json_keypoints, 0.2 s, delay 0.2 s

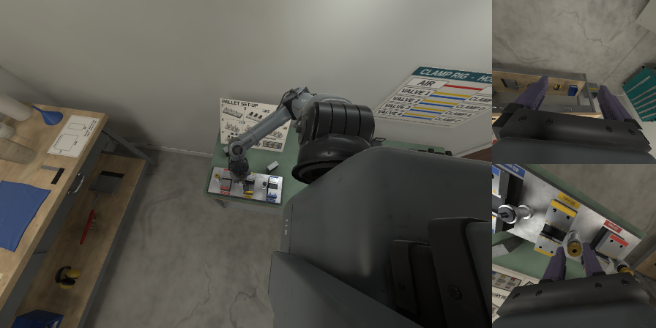R 240 -294 140, 0 0 -100, 78 63 0, 34. L 337 423 305, 36 22 -91, -14 97 18, 94. Base. Head -80 69. Camera 170 -55 998, 6 -36 -93, -98 -17 0
{"right": {"points": [240.0, -293.6, 259.9, 219.1, -310.5, 139.9, 260.8, -276.6, 139.9]}, "left": {"points": [293.8, 396.7, 413.5, 329.1, 478.4, 314.8, 344.6, 367.3, 294.3]}, "base": [0.0, 0.0, 0.000], "head": [-1.397, 1.200]}

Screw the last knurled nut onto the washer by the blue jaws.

{"right": {"points": [149.2, -299.3, 283.3, 133.3, -323.9, 163.3, 165.6, -274.8, 163.3]}, "left": {"points": [293.7, 396.5, 413.4, 329.0, 478.1, 314.7, 344.5, 367.1, 294.2]}, "base": [0.1, -0.1, 0.000]}
